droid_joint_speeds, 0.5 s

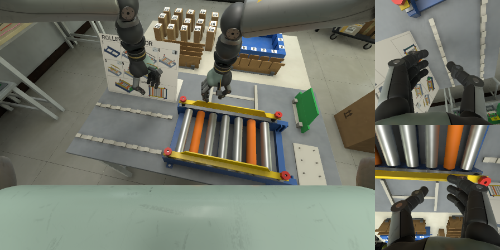R joints 113 22 -123 98 -62 17 78, 554 -115 182, 3 3 -100, 6 100 3, 39, tips 0 -29 145, 23 28 146, 0 27 146, -23 28 147. L joints 112 26 -118 91 -72 19 116, 576 173 210, -1 1 -100, -81 59 1, 38, tips 0 29 145, 23 -27 147, 0 -27 147, -23 -27 146. Torso joints 749. Base. Head 0 60. Camera 123 0 678, 50 0 -87, 0 -100 0

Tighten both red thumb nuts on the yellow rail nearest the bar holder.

[0.08, 0.29, -0.10, 0.14, -0.04, 0.03, -1.91, 0.69, 0.000, 0.000, 0.000, 0.000, 0.000, 0.000, 0.000, 0.000, 0.000, 0.000, 0.000, 0.000, -0.14, -0.50, 0.09, -0.30, 0.05, 0.04, 0.99, 0.69, 0.000, 0.000, 0.000, 0.000, 0.000, 0.000, 0.000, 0.000, 0.000, 0.000, 0.000, 0.000, 0.000, 0.000, 0.000, 0.000, 0.00, 0.00]
